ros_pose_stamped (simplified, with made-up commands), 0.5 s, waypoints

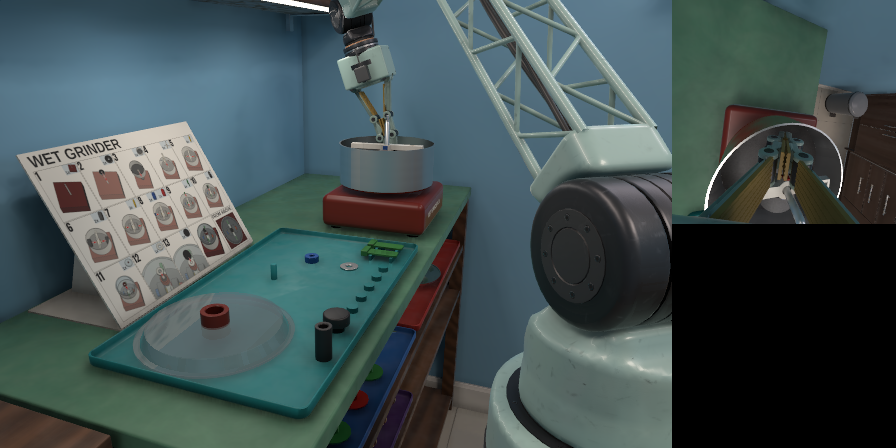R 492 -780 179, -32 -1 -95, -95 -2 32, 0. Base. Camera 118 536 408, 35 -88 -31, -93 -37 0
pose: {position: {x: 0.4920, y: -0.7804, z: 0.1794}, orientation: {x: 0.704, y: -0.690, z: -0.115, w: 0.118}}
gripper: {position: 0.0000}
base: {forward: 0.0000, left: 0.0000, turn_left: 0.000}

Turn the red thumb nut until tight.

pose: {position: {x: 0.4908, y: -0.7799, z: 0.1838}, orientation: {x: 0.704, y: -0.690, z: -0.116, w: 0.119}}
